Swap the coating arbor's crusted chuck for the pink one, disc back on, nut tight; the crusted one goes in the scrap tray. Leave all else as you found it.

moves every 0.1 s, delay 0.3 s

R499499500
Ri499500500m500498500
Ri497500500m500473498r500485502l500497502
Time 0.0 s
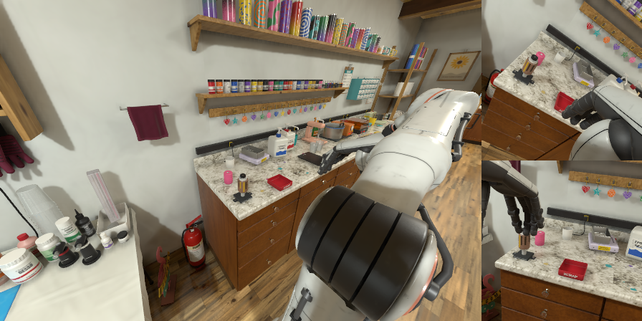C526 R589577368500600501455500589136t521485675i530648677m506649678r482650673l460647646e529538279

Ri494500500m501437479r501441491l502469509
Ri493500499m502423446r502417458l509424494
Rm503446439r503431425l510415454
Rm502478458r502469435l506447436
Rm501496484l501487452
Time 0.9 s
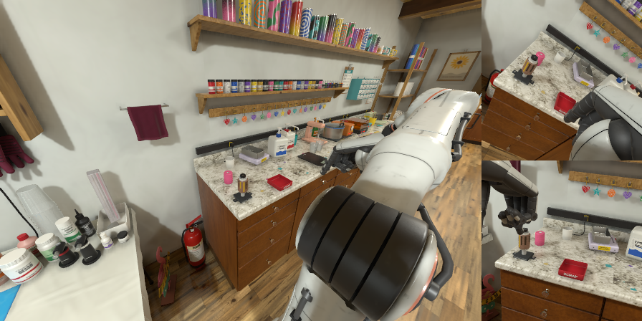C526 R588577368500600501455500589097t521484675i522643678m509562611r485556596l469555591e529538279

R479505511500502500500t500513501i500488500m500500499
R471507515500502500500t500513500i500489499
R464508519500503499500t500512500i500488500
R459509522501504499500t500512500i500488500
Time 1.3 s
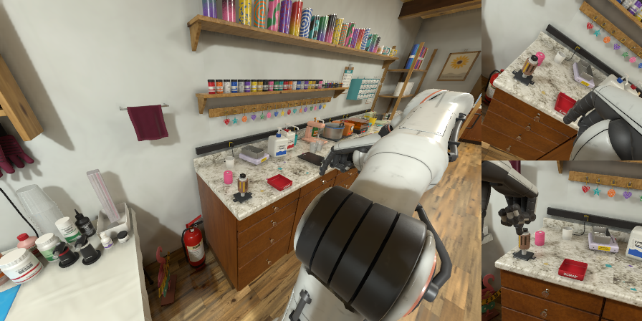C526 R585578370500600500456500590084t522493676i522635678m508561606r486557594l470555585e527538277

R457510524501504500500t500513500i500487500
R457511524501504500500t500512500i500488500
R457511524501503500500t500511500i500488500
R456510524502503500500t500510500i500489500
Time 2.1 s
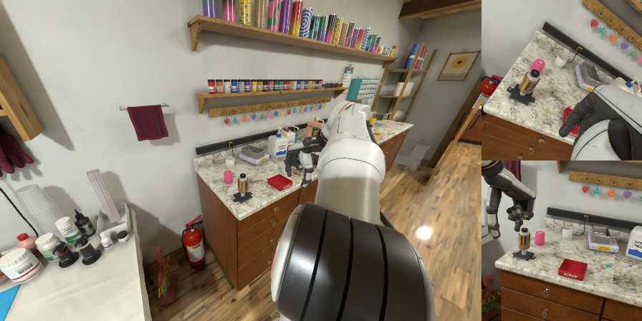C526 R550587390501600499466501594039t522523677i522605678m509561605r486557594l470555585e520537270

R457511524502504500500t499500500i499500500m500500501r499500500l500500499
R456512524501504501500t500511499i500493499m500501499r500500499l500500499
R457511524501503501500t500495502i499510502m500501503r500500502l500500501
R457510524501503500500t500496501
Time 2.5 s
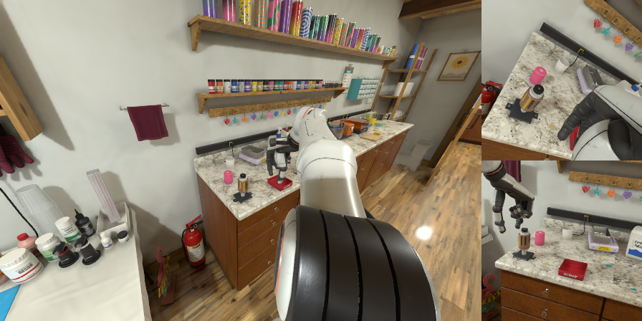C526 R531592401501600499472501596020t522535675i523592676m509561603r486558592l470556583e520537272

R461509522502503500500
R467508518502503501500
R476506513501502501500
R483504509501501501500
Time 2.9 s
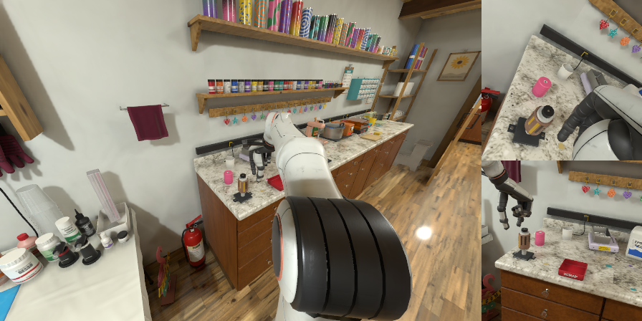C526 R513597412501600499477502597028t521532677i522601678m509562605r486557594l470556584e520537279

R491502505501501501500
hold
hold
hold
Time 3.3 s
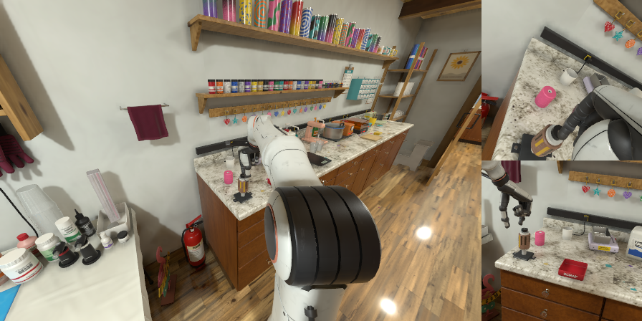C526 R503600417500600499480501598030t521531677i522602678m509562606r486557594l470556584e519538283

R500499499
hold
R500498499
hold
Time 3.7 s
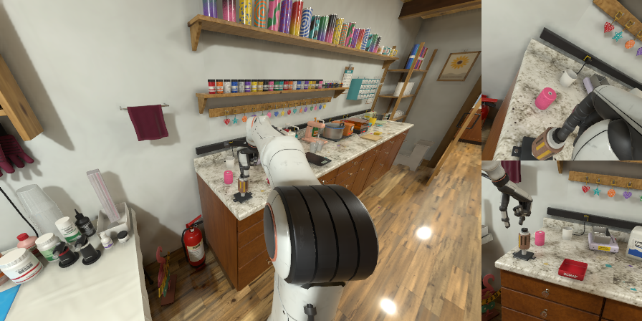C526 R503600417500600500480500598030t521531677i522602678m509562606r486557594l470556584e519538283

R501499499
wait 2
R500499499 B501499500
B510496500
B523491500
B531488500
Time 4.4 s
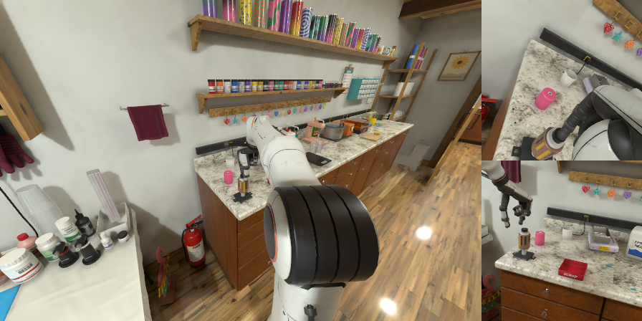C526 R503600417500600500480500598030t521531677i522602678m509562606r486557594l470556584e520538283

B528489500
B516494500
hold
hold
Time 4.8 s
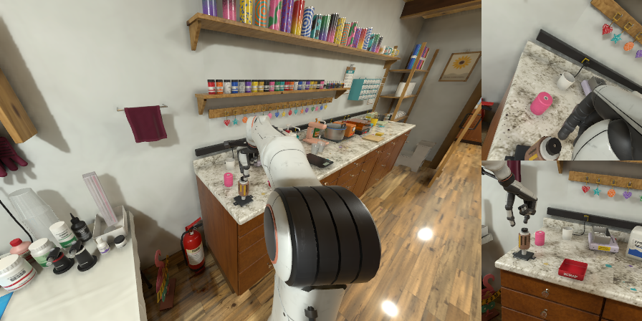C526 R503600417500600500480500598030t521531677i522602678m509562606r486557594l470556584e519538283

hold
hold
hold
hold
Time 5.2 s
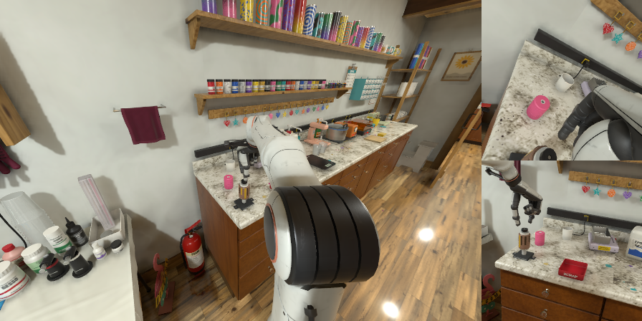C526 R503599417500600500480500598030t521531677i522602678m509562606r486557594l470556584e519538283

hold
R501506499t500505500i499496500
R501513500t500506500
R501516500t500506500i500495500
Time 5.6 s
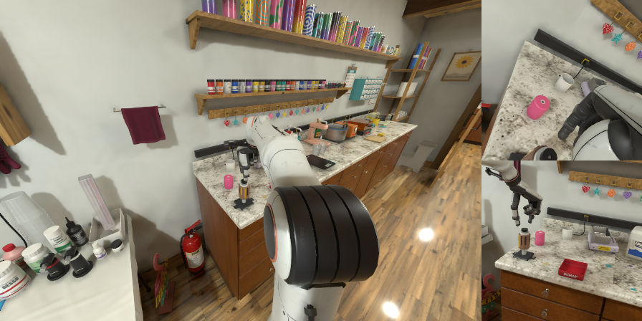C526 R503600417500600500480500598030t521531677i522602678m509562606r486557594l470556584e519538283

R501513500t500505500i500495500
R501510499t500504500i500495500
R501508499t500504500i500495500
Rt500504500i500494500
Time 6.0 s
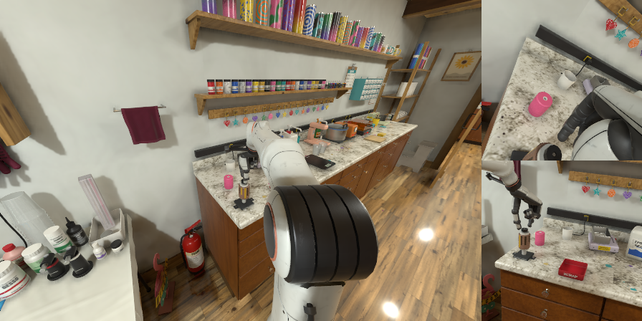C526 R503606418500600500480500598021t521538677i522597678m509562605r486557594l470556584e519538283

Rt500504500i500494500
R500499499t499500500i500494500
Rt500508498i501490497m500500498r500500499l500500499
R500500499t502519494i503481493m500499495r500500496l501500496
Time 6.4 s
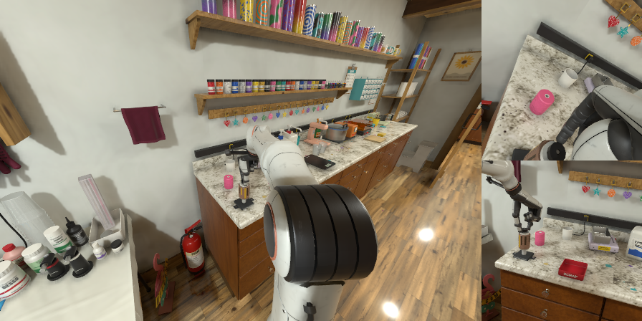C526 R503608418500600500480500598014t522542677i522592679m509562605r486557594l470556584e519538283

Rt503527491i504474490
Rm500500495r500500496l501501496
Rt503526492i504474491m500500495r500500496l501501496
Rr500500496
Rm500500496r500501496l500501497
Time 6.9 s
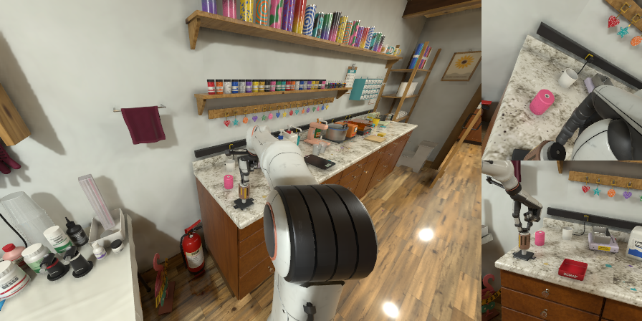C526 R503608418500600500480500598011t521543676i522590678m509561601r486557590l470556581e519538283

R500499499500498500500m500500496r499501496l500501497
R500499499500489500500
R500499499500479500500m500500496r499501496l500501497
R500499499500473501500
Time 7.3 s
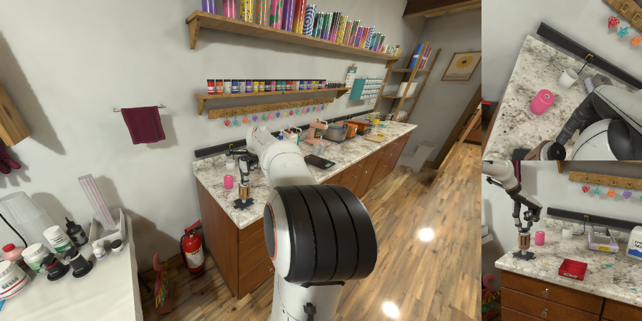C526 R503608418500600500480500598011t521543676i522589678m509562596r486558585l470557576e519538283

R500499499500471501500m500501497r500502498l500501498
R500499499500470501500
R500499499500472501500m500502498r500502499
R500499499499476501500
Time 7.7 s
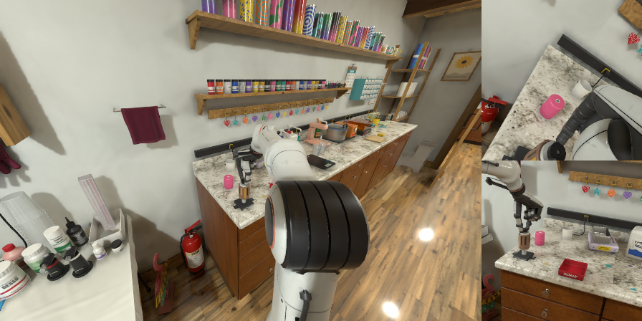C526 R503608418500600500449500586011t522544676i522590678m509562591r486559581l469559573e521539290

R500499499499480501500
R500499499499485501500
R500499499499492500500
hold
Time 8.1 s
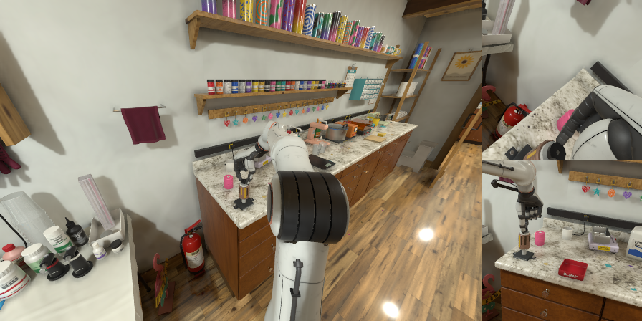C526 R503608418500600501420500559012t522543676i522589678m509564589r486560580l469559572e523542300

hold
hold
hold
R496499501t500516495i502484495
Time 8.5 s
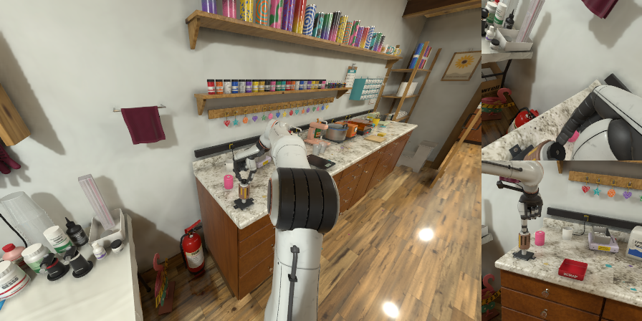C526 R503608418500600500414500551012t523543676i522589678m509564589r486560580l469559572e523543303

R493499505t500503499i500497499
R494499513t500501500i500502500
R495499520t500502500i500505501
R489501521t499506499
R481501515t500507498i499504500
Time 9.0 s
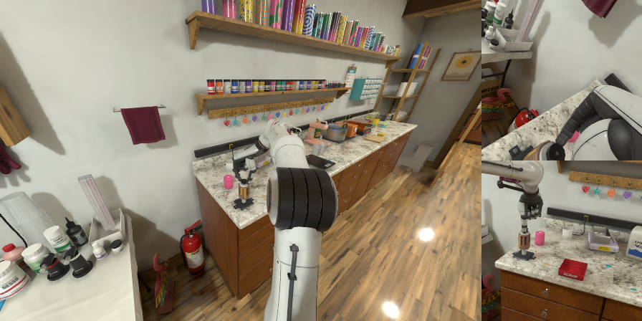C526 R502608419500600499414501551015t523539677i522587677m509564589r486560580l469559572e523544304

R475500503t503506498
R476499490t506506498i500502500
R486498479
R497498473t509499501
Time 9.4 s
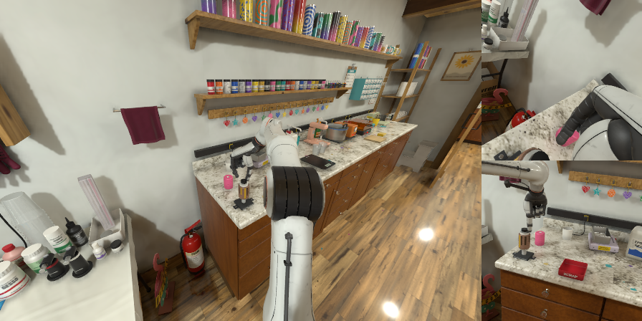C526 R497608426500600499414501550020t519537677i521593678m509564589r486560580l469559572e522547312

R511499477t507495502
R520500486t504493502
R523500498t500495501m500499502r500499501l500499501
R521499509500500500500t496495501
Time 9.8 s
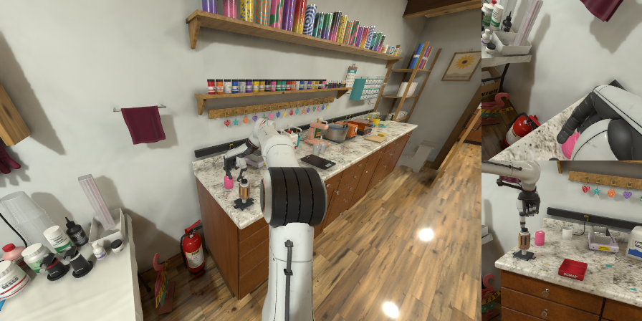C526 R492608419500600500414500550015t524543675i522594678m509564589r486560580l469559572e521543303

R515500517t494496501
R506500522t490499500
R493501521t490505499
R482501516t493510498
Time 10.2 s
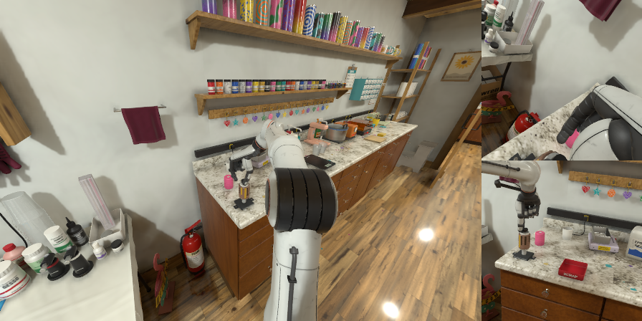C526 R500608419499600500414500551024t531534677i522594678m509563590r486559581l468558573e523544306

R477499503t498512498
R476499491t503512498
R485498480t507508499
R497499474t509503500
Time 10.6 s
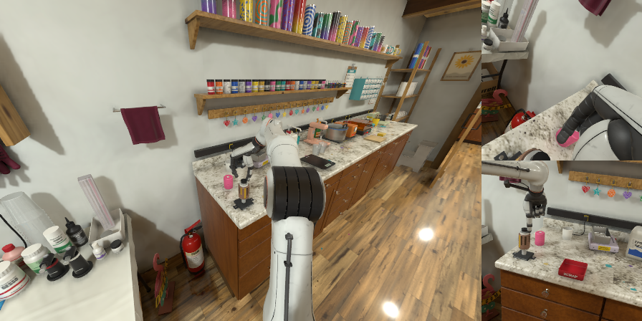C526 R497608426500600499414500550025t515532677i522594678m509563591r486559581l468558573e522547311

R511499477t507498501
R520500486t505494502
R524500498t502491502
R523500509t498490502
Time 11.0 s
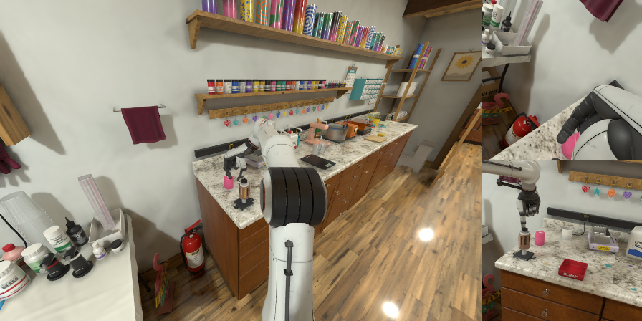C526 R492608420500600500413500550011t520546674i522594678m509563591r486559581l468558573e521544305

R516500518t494490502
R508501523t489493502
R494502522t488502500
R483501516t491508499
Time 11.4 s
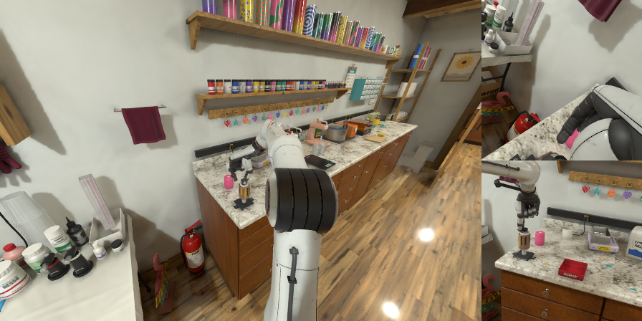C526 R499607418499600500414499551016t534541676i522594678m509563591r486559581l468558573e523543303

R476500503t495511498
R476499491t501512498
R485498480t505509499
R496498473t510506500
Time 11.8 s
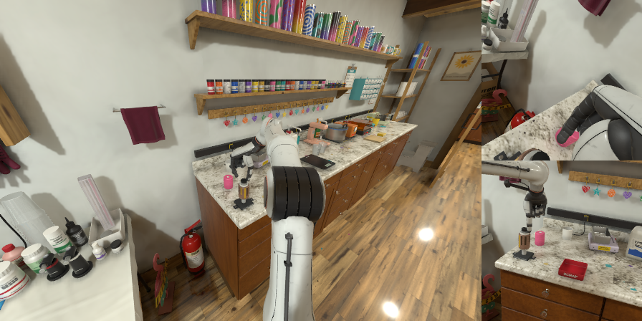C526 R497608426500600499414500550027t516530677i522594678m509563591r486559581l468558573e522547311

R510498476t510498501
R521500485t507493501
R525501498t503490502
R523501509t499489502
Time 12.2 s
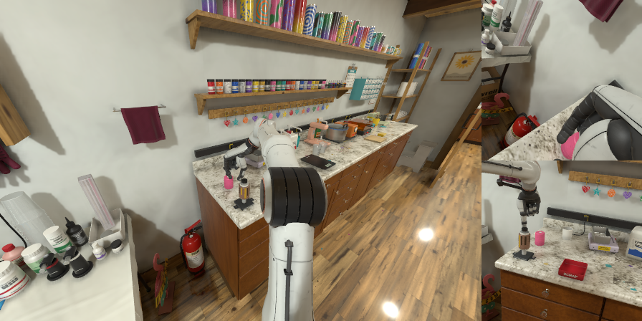C526 R492607420500600500413500550010t518547674i522594678m509563591r486559581l468558573e521544305

R516501518t494490502
R508501524t490492502
R494502523t489501500
R482501516t491507499
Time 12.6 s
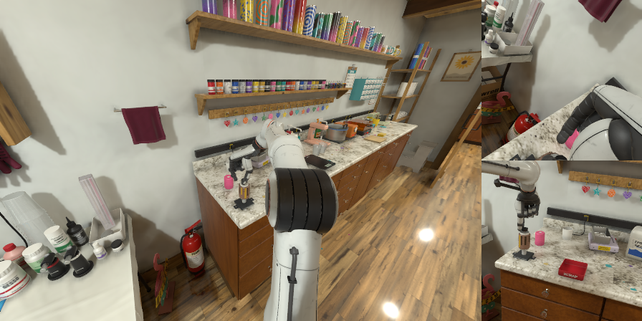C526 R500607419499600500414499551020t533537676i522594678m509563591r486559581l468558573e523544306

R476500503t495511498
R476499490t501512498
R485498479t506510499
R496498473t511505500
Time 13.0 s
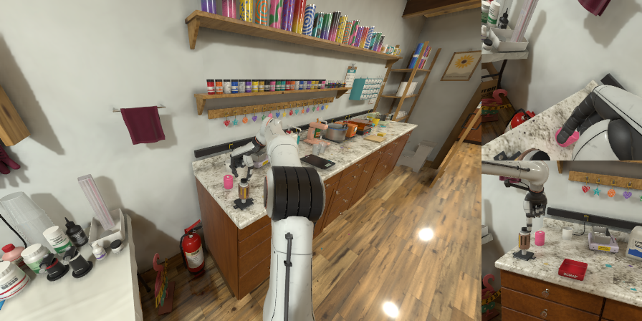C526 R497608427500600499414500550028t516529677i522594678m509563591r486559581l468558573e522547312

R510498476t511497502
R521500486t508493502
R525501498t504491502
R522501509t499490502
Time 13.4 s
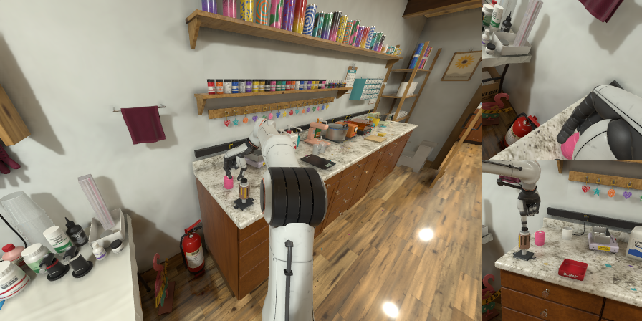C526 R492607419500600500413500550011t520546674i522594678m509563591r486559581l468558573e521543303

R515501517t495491502
R507501523t490494501
R494502522t490502500
R482501515t494507499
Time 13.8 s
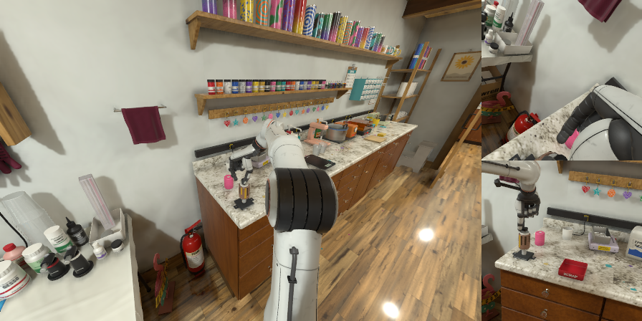C526 R500607419499600500414500551021t533536677i522594678m509563591r486559581l468558573e523544306

R476500502t498509499
R477500490t503508499
R486499479t506504500
R498499474t507499500
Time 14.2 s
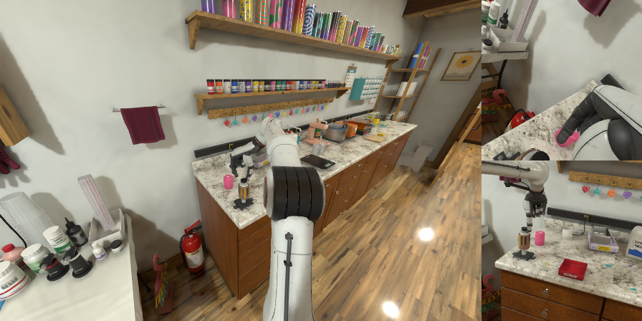C526 R497607427500600499414500550024t516533677i522594678m509563591r486559581l468558573e522547312

R512499478t505495501
R521500487t502494501
R524500499t500494501
R522500507t497495501
